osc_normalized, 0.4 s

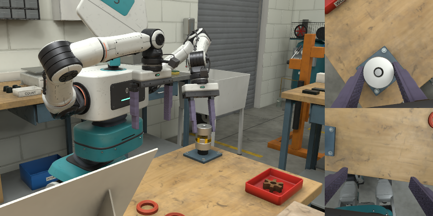R 330 -112 172, 0 0 -100, -22 -98 0, 128. L 421 86 105, 25 -23 -94, -68 -73 0, 57. Base. Camera 895 -916 473, -53 81 -25, 84 55 1

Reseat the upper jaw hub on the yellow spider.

[0.000, 0.000, 0.000, 0.000, 0.000, 0.000, -1.00, 0.000, 0.000, -0.068, 0.000, 0.000, 0.000, 0.27, 0.000, 0.000, 0.000]
